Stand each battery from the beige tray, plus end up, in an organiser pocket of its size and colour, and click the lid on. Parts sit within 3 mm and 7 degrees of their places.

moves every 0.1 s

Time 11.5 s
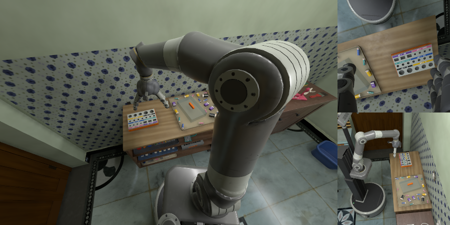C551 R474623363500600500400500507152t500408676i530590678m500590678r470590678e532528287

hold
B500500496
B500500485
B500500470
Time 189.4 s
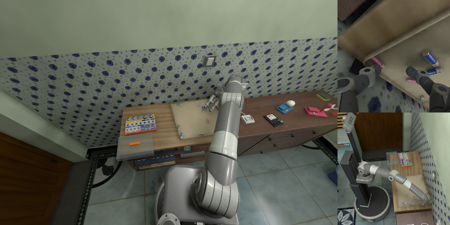C551 R597692440461591513458495409052t500461676i530624657m500536678r470624657e577604347

R500500496t500503500i500500499m500497500r500501500
R500500494i500500499m500497500
R501499493t500505499i500497503m500493498r500496503
R502500491t500509498i500494505m500488497r500493506
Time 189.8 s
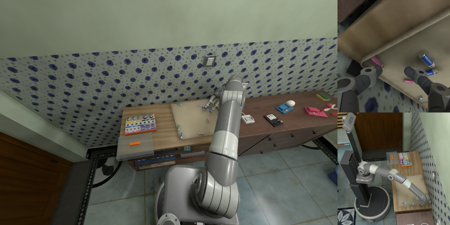C551 R598692437461591514458495409043t500465676i530624657m500531677r470623659e577599347

R502500492i500493506m500491498r500491508
R501500492t500508498i500490508m500491498r500493505
R501500492t500500502i500508493m500502503r500509492
R502500492t500501502i500512490m500501503
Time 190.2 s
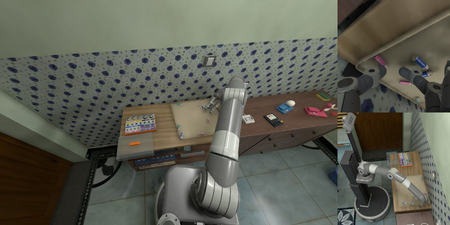C551 R598692434461591514458495409025t500473674i530612668m500521675r470613667e576595346

R502500492t500501502m500500503
R501500491t500504501
R500499490t500505500m500497500
R500500491t500502499i500502498m500496498
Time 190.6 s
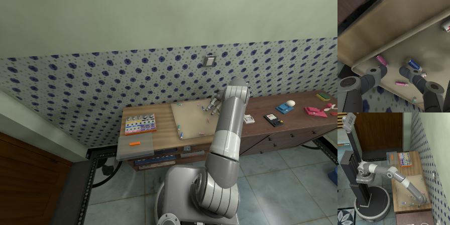C551 R599692430461591514458495409023t500475676i530622659m500521679r470624657e576590345

R500500493t500505498i500499500m500491497r500496503
R500498496t500502500i500503497m500501500r500501500
R500495499t500501501m500503501
R500491500i500503497
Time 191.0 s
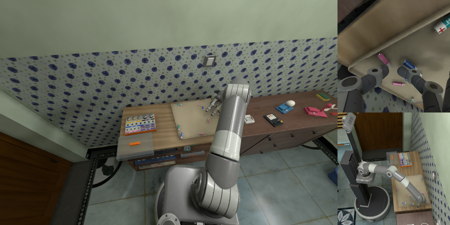C551 R599692428461591514458495409017t500478675i530620661m500518677r470623658e575588344

R500488500i500503497
R500485500i500505496
R500485500i500505496
R500491500i500505496
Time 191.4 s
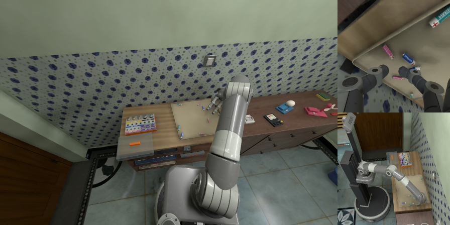C551 R599685428461591514458495409020t500477676i530622660m500520678r470625657e575585343

hold
hold
R499493499500496500500t500499500m500501500
R498487497500492500500i500502498
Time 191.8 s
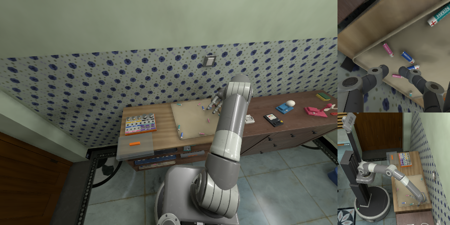C551 R599684428460591512460495408020t500477676i530623659m500521678r470625657e575584343

R496490495500487500500
R495497494500484500500
R494500495500482499500
R494500494500481499500
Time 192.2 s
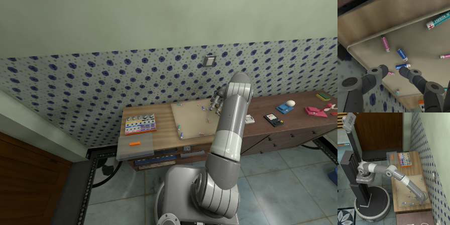C551 R597681425459591505478496402022t500477676i530623659m500521678r470625657e575586343

R493500494500481500500i500503497
R494500494500482500500
R495499494500482499500
R494499493500482499500
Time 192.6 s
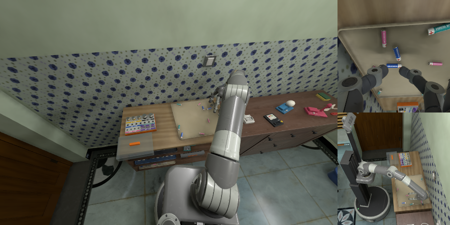C551 R594681422461592492510496401022t500477676i530622659m500521678r470625657e575590345

R493500494500481499500
R494500494500481500500
R494500494500482500500
R494499494500482499500
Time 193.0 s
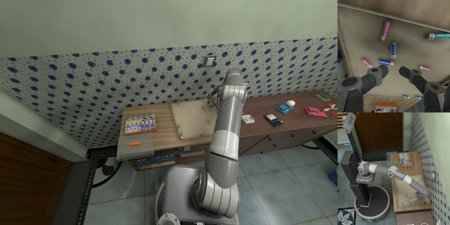C551 R592681420465592483535497406022t500476676i530622659m500521678r470625657e573592346

R493499494500482499500
R493500493500482499500
R493500493500482500500
R493499494500481500500
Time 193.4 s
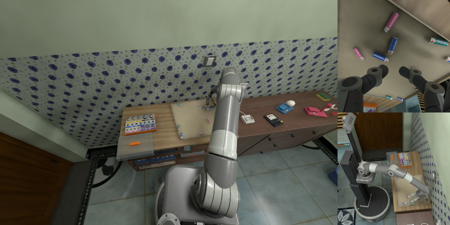C551 R589681416472593474562497422022t500476676i530622659m500521678r470625657e569591347

R493499494500481499500
R493499493500482499500
R493499492500482500500
R493500493500482500500e493490498
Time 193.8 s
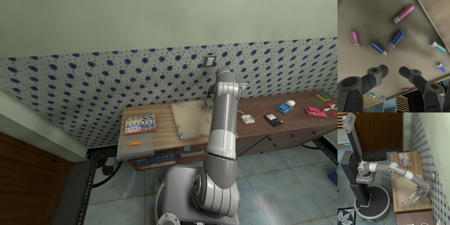C551 R586680413481593468582497443022t500476676i530622659m500521678r470625657e565587347

R494499494501482499500
R493499494501482500500
R492499494500482500500
R493500494500482499500
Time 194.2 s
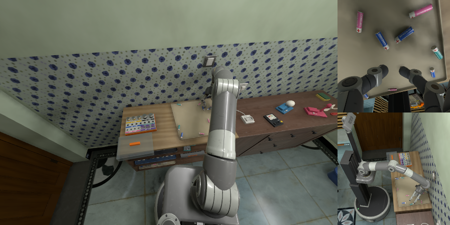C551 R583680410491593465595497468022t500476676i530622659m500521678r470625657e561582346

R493499493501482500500
R493498493501481500500
R493499494500481500500
R492500495500482500500
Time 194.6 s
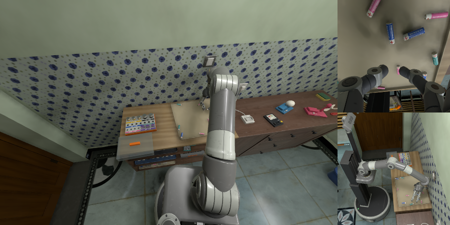C551 R581680408500594465600497493022t500476676i530622659m500521678r470625657e556576344

R493500496501482500500
R493499495501482500500
R492499495500482500500
R492500496500482500500
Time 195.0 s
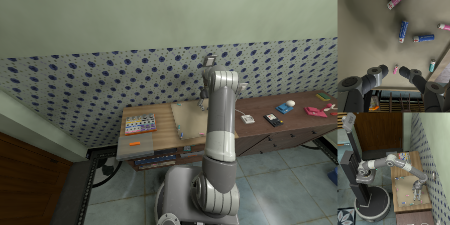C551 R578680406510594467598497521022t500476676i530622659m500521678r470625657e552570342

R493500496501482500500
R493499496501482500500
R492499497500482500500
R492500497500482500500
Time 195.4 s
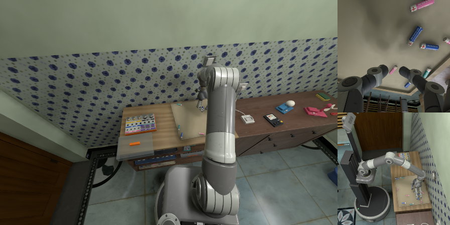C551 R574680404519594473586497551022t500476676i530622659m500521678r470625657e549565339

R493500497500482501500
R493499497501482501500
R492499498501482500500e500489491
R492500498500482500500e500490492
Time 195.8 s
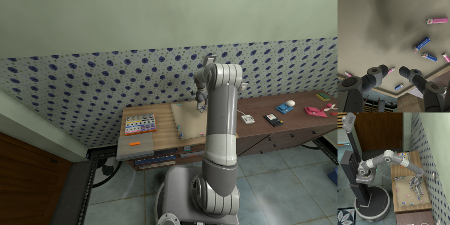C551 R571680403525595480568497573022t500476676i530622659m500521678r470625657e548560335

R493500499500482501500
R493500499500481501500
R493500499500481501500
R492500499500482501500
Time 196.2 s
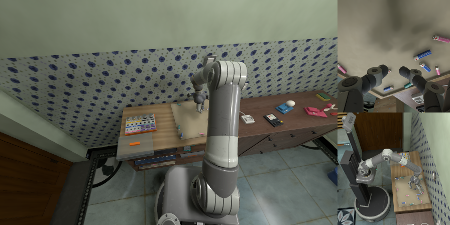C551 R568680403529595488545498590022t500476676i530622659m500521678r470625657e547556332

R493500500501482500500
R493500500501482500500
R492500500500482501500
R493500501500482501500
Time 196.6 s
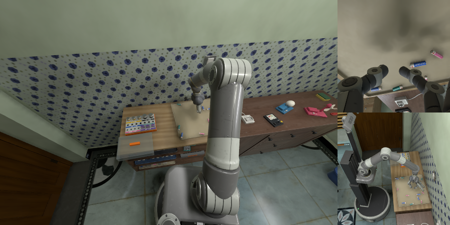C551 R565680403530595497518498598022t500476676i530622659m500521678r470625657e547552328

R493501501500482501500
R492500501500482501500
R492500502500482501500
R493500502500482500500
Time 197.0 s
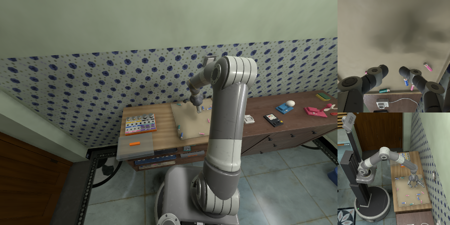C551 R561680404529596505490498599022t500476676i530622659m500521678r470625657e548550326

R494500503500482500500
R493500502499482501500
R493500503499482501500
R492501504500482501500
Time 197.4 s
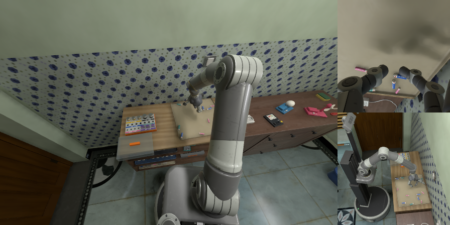C551 R558680405526596512462499593022t500476676i530622659m500521678r470625657e549548324

R493501504500482501500
R493501504500481501500
R493501505500482500500
R492500505499482500500
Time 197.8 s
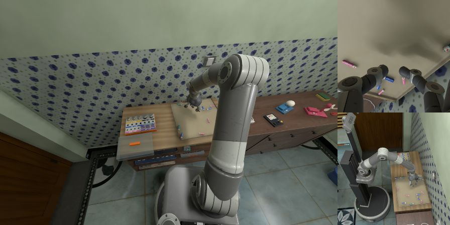C551 R554681408521596519438499578022t500476676i530622659m500521678r470625657e552548323

R492500506499482501500
R493501507500482501500
R494501506500482501500
R493501506499482501500
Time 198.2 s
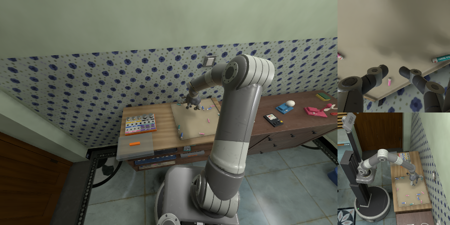C551 R551681410514596523418499557022t500476676i530622659m500521678r470625657e556549323

R493501507499482500500
R492501507500481500500e515506501
R492500507500482501500
R493500507499482501500
